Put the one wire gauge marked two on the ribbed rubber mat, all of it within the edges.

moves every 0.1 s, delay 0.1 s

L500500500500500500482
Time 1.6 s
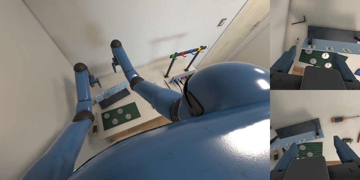C557 R469650401500600500587500549094e507616335 L415663357500600500587500549094e434625282

L505500495502500501500
L512500487506500504500
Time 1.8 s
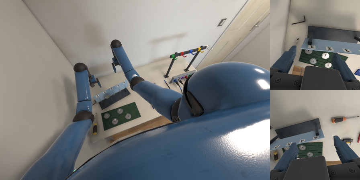C557 R469650401500600500587500549094e507616335 L415663357500600500587500549094e434625282

L519502479510499506500
L524504473513499508500
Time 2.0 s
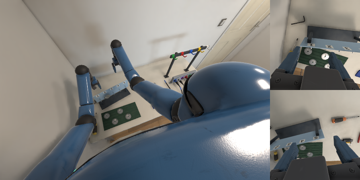C557 R469651401500600500587500549094e507616334 L419663353496600506587500550076e436630277

R501498498 L526507472515500509500
L525509475516500510500
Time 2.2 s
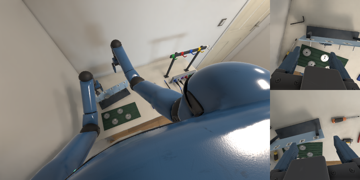C557 R469650401500600500587500549094e507616335 L424664347490598517587500550076e440638268

L523511479515499510500
L521513482515499509500
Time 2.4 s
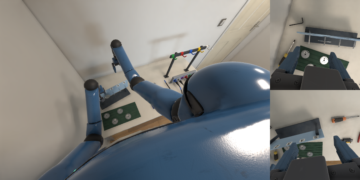C557 R469650401500600500587500549094e506616335 L429666342482594529586501550076e445645257

L518514485515499509500
L516515487515499510500
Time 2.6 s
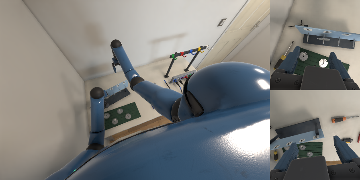C557 R469650401500600500587500549094e506616335 L434669339476589539586501551076e449650246

L515517490516499510500
L514518492516500509500
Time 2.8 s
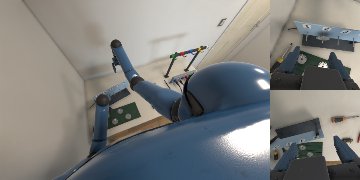C557 R469650401500600500587500549094e507616335 L437673336468581549585502552076e450653235

L511518495515500509500
L509518498515499509500
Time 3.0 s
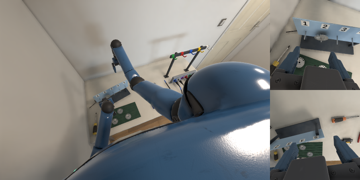C557 R469650401500600500587500549094e506616335 L440677335463573558585502553076e451654226

L507519501516499509500
L505519504516500510500
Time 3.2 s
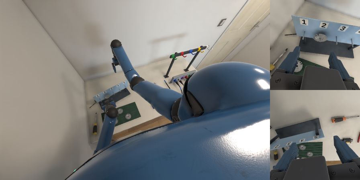C557 R469650401500600500587500549094e506616335 L442681335457563565584501554076e450654220

L504518506515500510500
L502518508515500509500
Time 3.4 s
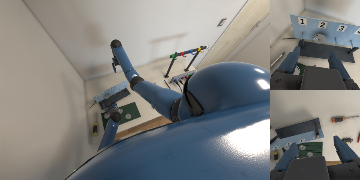C557 R469650401500600500587500549094e507616335 L443685335453551572584502554076e449655217

L499517511516500509500
L497516513516499510500
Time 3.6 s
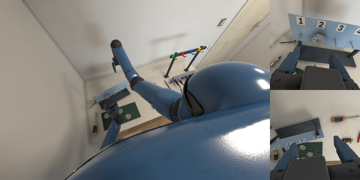C557 R469650401500600500587500549094e507616335 L443688337450542576584502554076e449655216

L495515516516499509500
L493514518516500509500
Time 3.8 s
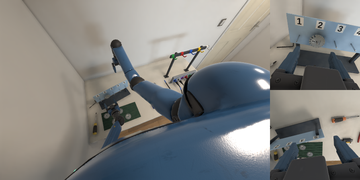C557 R469650401500600500587500549094e507616335 L442693341446525580583501555076e450654220

L493511517513500508500
L494507514510500506500
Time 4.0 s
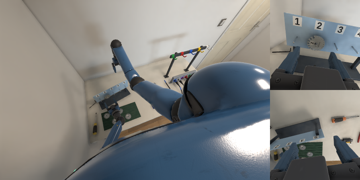C557 R469650401500600500587500549094e506616335 L440696345445512583583501556076e452654226

L496504508506500503500
L498501502502500501500
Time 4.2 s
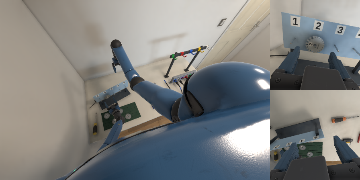C557 R469650401500600500587500549094e507616335 L440697347445506583583500556076e454653232

hold
hold
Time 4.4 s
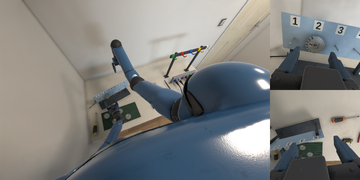C557 R469650401500600500587500549094e507616335 L439697348445504583583500556076e454653233

L500500501500500500496
L497499505
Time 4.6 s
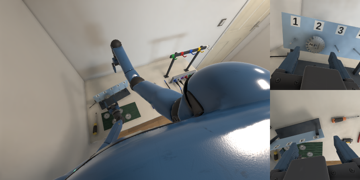C557 R469650401500600500587500549094e507616335 L439697348445504583583500556076e454653234

L493499510
L489499514
